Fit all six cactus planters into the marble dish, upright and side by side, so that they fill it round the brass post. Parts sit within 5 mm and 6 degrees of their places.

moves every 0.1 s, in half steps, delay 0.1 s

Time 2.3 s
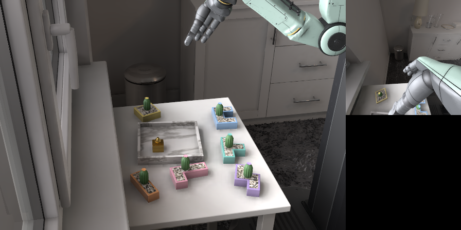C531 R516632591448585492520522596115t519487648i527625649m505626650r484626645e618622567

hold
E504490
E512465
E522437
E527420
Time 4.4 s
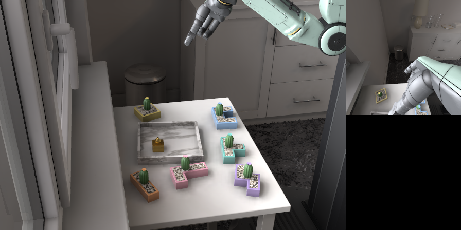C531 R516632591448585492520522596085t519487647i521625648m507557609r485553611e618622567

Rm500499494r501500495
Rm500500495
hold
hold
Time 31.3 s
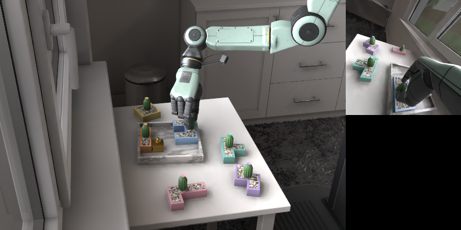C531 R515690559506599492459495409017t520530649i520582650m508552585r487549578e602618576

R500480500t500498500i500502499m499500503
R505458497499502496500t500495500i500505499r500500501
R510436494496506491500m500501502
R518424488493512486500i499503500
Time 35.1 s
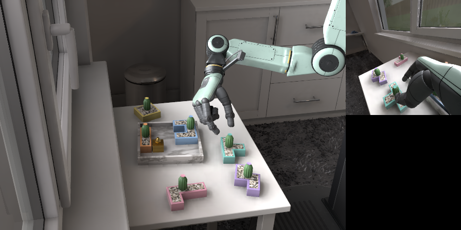C531 R539686543539579453423500436025t520526648i519587650m508552589r487548580e621642573

R515532481t500505500i501496500m500500499r500500498
R510524486t499501500i500500501m499500500r499500500
R506514491t499503500i500497500r500500501
R504506495t500503500i500495500m500500501r500500501
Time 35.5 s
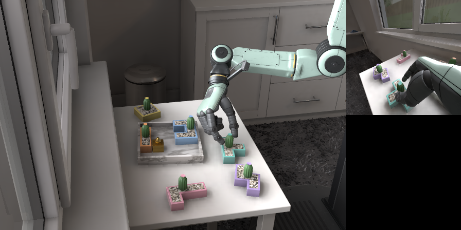C531 R542692539539579453423500436020t520529648i520585650m508552589r486548579e624642572

R502504499t500504500
Rt500504500i500495500
R500500500t500503500i501495500
Rt500503500i501495500
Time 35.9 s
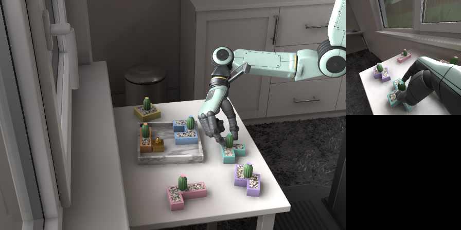C531 R543693539539579453423500436014t520533648i520581650m508552590r486548580e625642572

Rt500503500i501495500
Rt500504500i500495500
Rt500504500i500495500
Rt500501500i500498500
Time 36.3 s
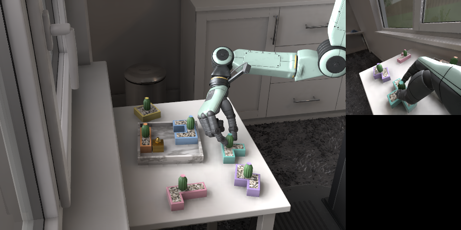C531 R542693539539579453423500436008t520536649i521575650m508552590r486548580e625642572

Rt500504498i501495498m500500498r500500498
R500498500t500508497i501491497m500499496r500500496
R500492500t501510497
R500480500500502500500i501491498m500500496r500500496
R497458503500506500500m500500496r500500497
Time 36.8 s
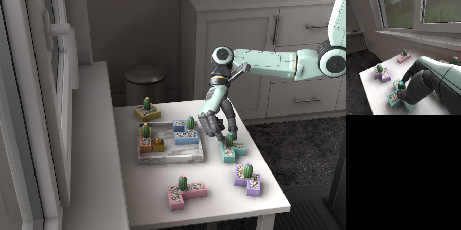C531 R542692539539579453423500436006t519537648i521574650m508552586r486549576e625642572

R492438506500510500500m500500496r500500497
R482426512498518499500m500500496r500501497
R470424519498526499500
R462430525500532500500m500500496r500501497
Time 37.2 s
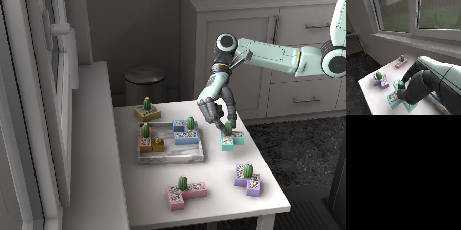C531 R540680540535579449418500443006t519537648i521573650m508552582r486549573e627642571

R458444526500534500500
R455468527498534499500m500501497r500501497
R455488527500534500500
R455496527500536500500
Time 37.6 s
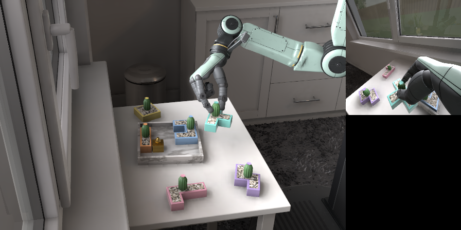C531 R530668546521579442406500466007t519537648i521573650m508552578r486550569e627642571

R455500527500536500500m500501499r500501499
R455500527500536500500
R456500525502536501500
R454500525501536502500
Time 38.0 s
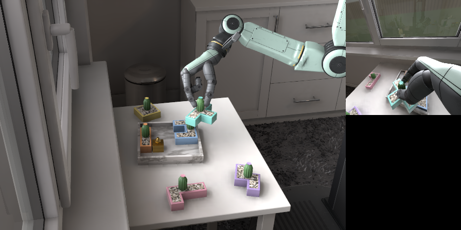C531 R519668552505578438400501493007t519537648i521573650m508554576r486551568e628642571

R454500525499536502500
R456500525500536500500
R454500525502536501500
R454500525502536501500
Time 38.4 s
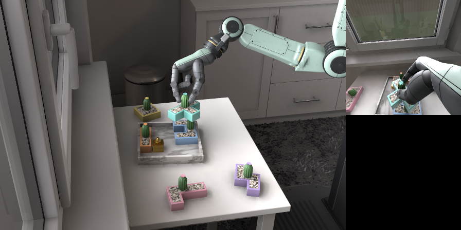C531 R510668557490578439401500517007t519537648i521573650m508554576r486551568e628642571

R454500525502536501500
R454500525502536501500
R454500523502536501500
R459500520500534500500
